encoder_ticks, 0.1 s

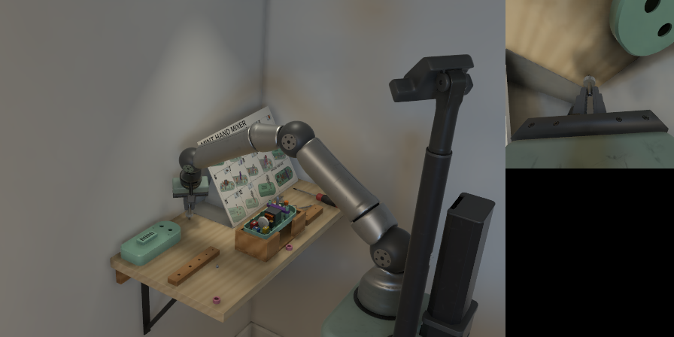R joints 7 52 14 70 -37 49 68, 748 -54 55, 27 -28 -92, 71 70 0, 10. Torso joints 529. Base. Camera -376 1331 1080, 48 -75 -44, -83 -55 4
2130,2635,2210,2840,1624,2607,2821,10,529,0,0,2048

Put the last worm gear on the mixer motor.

2131,2626,2212,2838,1628,2616,2816,0,529,0,0,2048
